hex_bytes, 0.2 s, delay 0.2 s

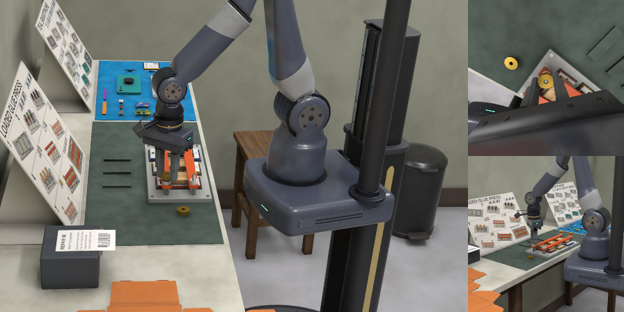R -103 832 1584, 1 100 0, -88 1 48, 27. Base. Camera 900, 3 44 90, 100 -7 0

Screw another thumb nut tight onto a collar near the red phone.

8027FF7F67EC7F09FA9E7800800800
